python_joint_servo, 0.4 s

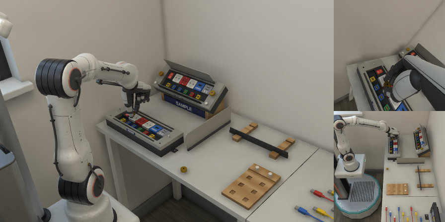R joints -27 -3 122 13 28 -27, 506 297 108, -3 9 -100, 84 55 2, 15, tips 21 46 177, 34 82 179, 9 82 177, -15 60 80, -31 59 72. Torso joints 385. Base. Camera -303 -835 929, 57 64 -52, 71 -70 -8
arm.servo_j([-0.476, -0.049, 2.133, 0.228, 0.484, -0.469])
arm.gripper.move(0.015)
arm.move_thumb(0.021, 0.046, 0.177)
arm.move_index(0.034, 0.082, 0.179)
arm.move_middle(0.009, 0.082, 0.177)
arm.move_ring(-0.015, 0.060, 0.080)
arm.move_little(-0.031, 0.059, 0.072)
torso.move(0.385)
base.move(0.000, 0.000, 0.000)

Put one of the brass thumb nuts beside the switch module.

arm.servo_j([-0.644, 0.118, 1.949, -0.006, 0.448, -0.101])
arm.gripper.move(0.000)
arm.move_thumb(0.025, 0.070, 0.169)
arm.move_index(0.031, 0.067, 0.174)
arm.move_middle(0.009, 0.072, 0.173)
arm.move_ring(-0.014, 0.060, 0.079)
